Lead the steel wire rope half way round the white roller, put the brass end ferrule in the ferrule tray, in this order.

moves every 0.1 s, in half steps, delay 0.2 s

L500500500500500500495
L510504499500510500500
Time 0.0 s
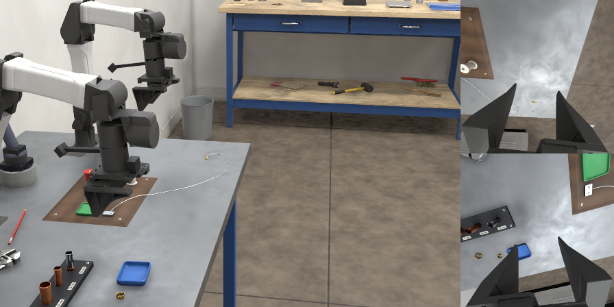C523 R431653548498600501523499597075 L437642691498600501523500597075

L524508498500524500487
L547514496500544500500
L571520494498562499490
L585524493497576497500
L591526491497582497490
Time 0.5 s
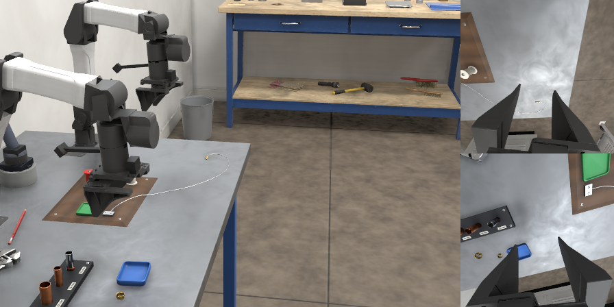C523 R431653548498600501523499597075 L441643691497600501539500592051

L591526491497586497500
L591528493497588497491
L591530493497588497500
L591532491500588498496
L588538488500588498500
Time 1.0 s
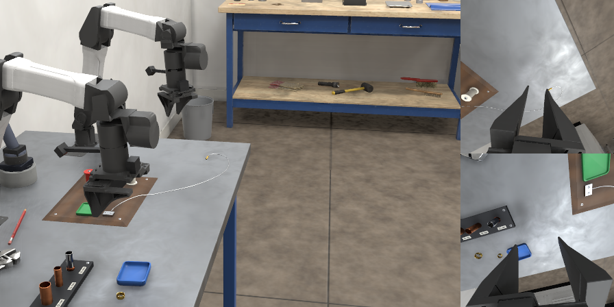C523 R431653548498600501523499597075 L459649691498600500585501553031

L584546491500588498500
L577554493498590499500
L572562492498590499500
L563572496500590498500
L551584499500590500500
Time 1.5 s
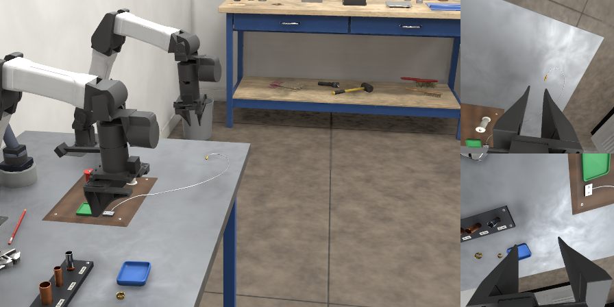C523 R431653548498600501523499597075 L476657689499600500599501490027

L536582503500580502500
L526570504500564502500
L514548505500542502500
L505530503500522502500
hold
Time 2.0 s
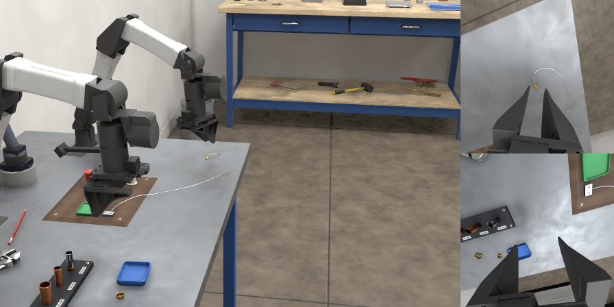C523 R431653548498600501523499597075 L485670689501600499578499437027

hold
L497516505
L491526513501500504500
L489538521501496504500
L491546521
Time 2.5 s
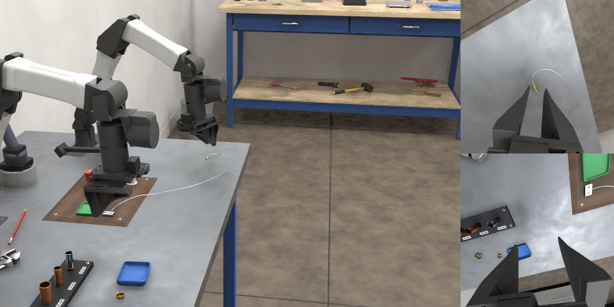C523 R431653548498600501523499597075 L486672689501600499574499432027

L495544514
L500538506
L499534502
L497534503
L495532503
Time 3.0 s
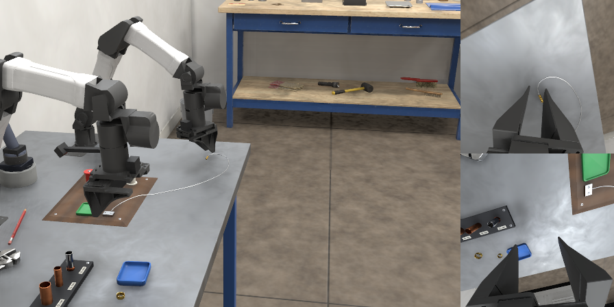C523 R431653548498600501523499597075 L485679691501600500575499434027

L495526503
hold
L497520503500500502473
hold
hold
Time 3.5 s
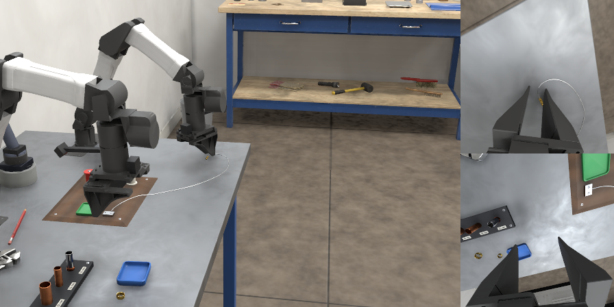C523 R431653548498600501523499597075 L485681691501600500575499434027

hold
L514506488
L514482488
L509458485493504496500
L501440481
L498436484494504493500
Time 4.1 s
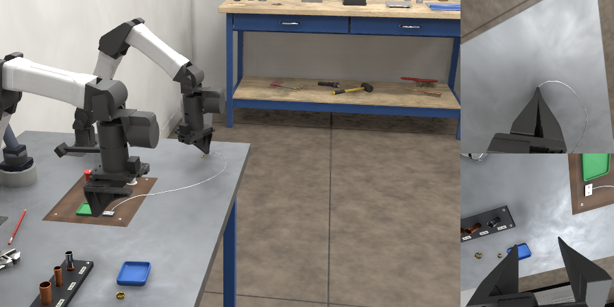C523 R431653548498600501523499597075 L483681693498600503575503434000

L500450485496504493500
hold
hold
hold
L487484481497488497500
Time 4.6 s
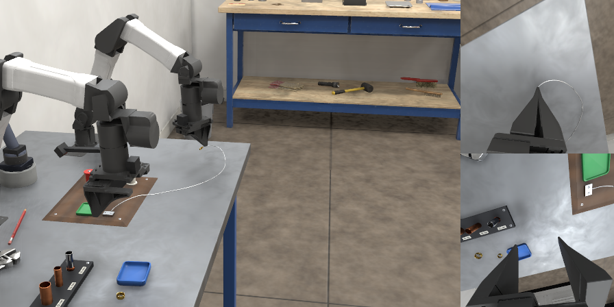C523 R431653548498600501523499597075 L482674691498600501574502433000

L469486467499470496500
L443492448499450496500
L423500439500436498500
L413504434500428500500
L410502432500426500500
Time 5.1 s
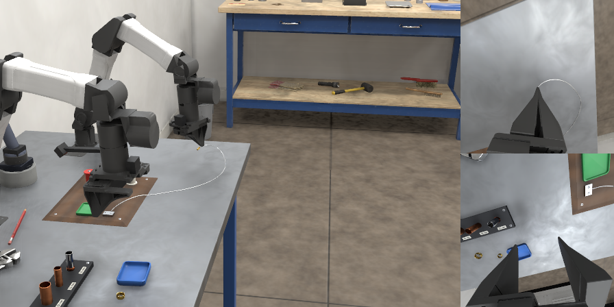C523 R431653548498600501523499597075 L478673687500600500583500445000

L409500428500426498500
L409500426500428498500
L406498425500430498500
L403498428500430498500
L402496430497432497500
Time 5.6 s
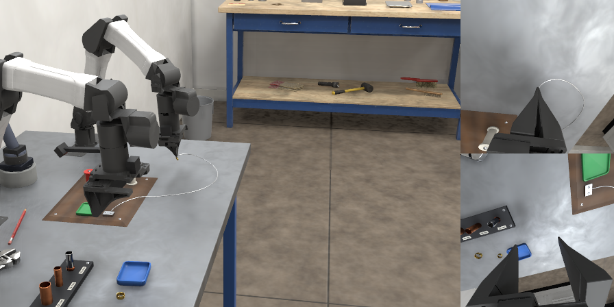C523 R431653548498600501523499597075 L459674672499600501600501495000

L402496432497434497500
L404496430495434495500
L405496427492436494500
L405496427488436495500
L408496424487434497500
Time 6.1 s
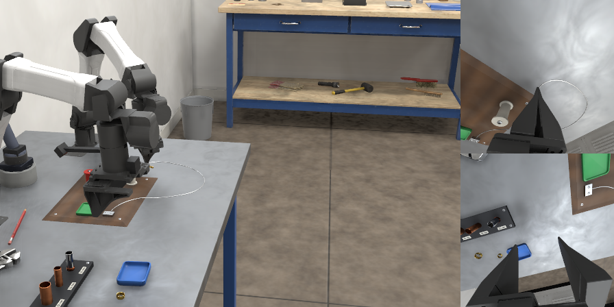C523 R431653548498600501523499597075 L439674657500600500590500544000

L424496412487430499500
L445494398486426502500
L463494386486422503500
L475496376485418506500
L478498374485416508500
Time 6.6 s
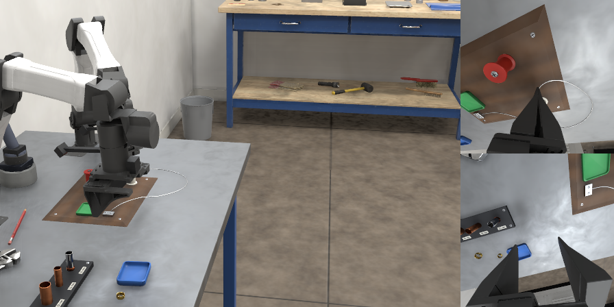C523 R431653548498600501523499597075 L421674640503600493557504582000

L478498375484412510500
L478494375485410512500
L479492377483410515500
L479492377486410516500
L478494382488412518500
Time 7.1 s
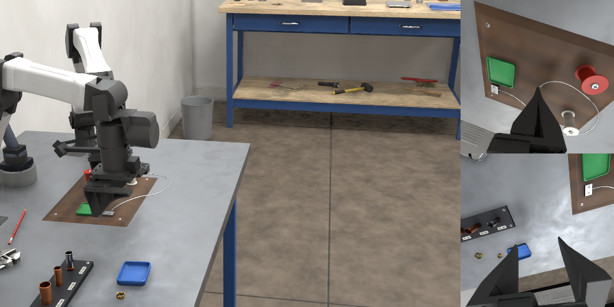C523 R431653548498600501523499597075 L416673615505599485496515599000

L479498400492426517500
L481500426495442514500
L487502456498466509500
L492504477499484504500
hold
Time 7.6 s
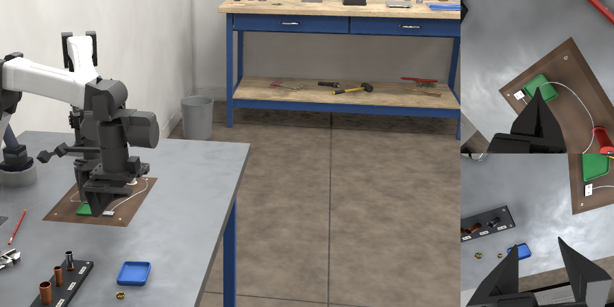C523 R431653548498600501523499597075 L412671593505598480439519577000

hold
L503514495
L507524496500498500500
L505530497500498500500
L504534499
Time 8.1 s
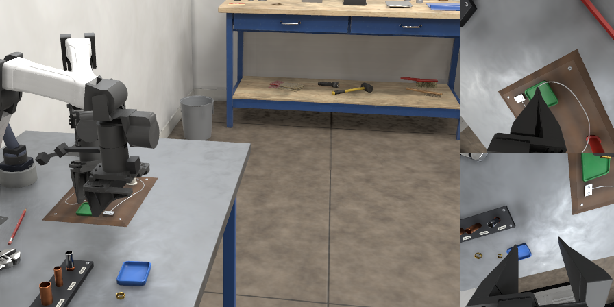C523 R431653548498600501523499597075 L412671591505598480434518573000

L502532501502498501500
hold
hold
hold
L505524505
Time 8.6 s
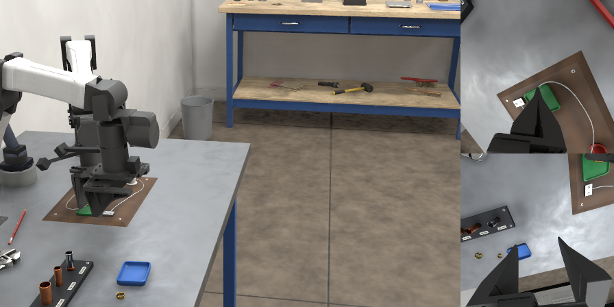C523 R431653548498600501523499597075 L412674590505598478434519572000

L506530507502498501522
hold
hold
hold
L503512503
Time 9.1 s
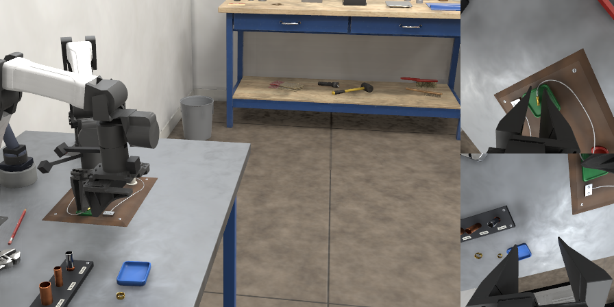C523 R431653548498600501523499597075 L413676590505598479433519572022

L502486508
L500454515502498501528
L499414521
L499376521498498499540
L500362515493498498529
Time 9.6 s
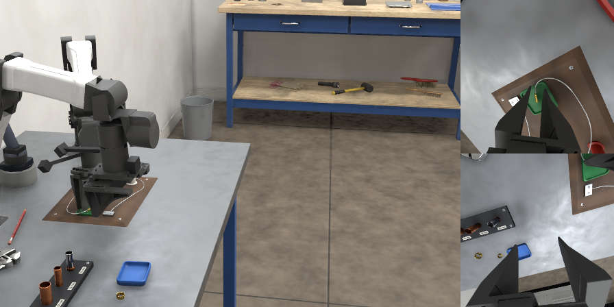C523 R431653548498600501523499597075 L412675593504598482433516573035

L499372513
L501412510
hold
hold
hold
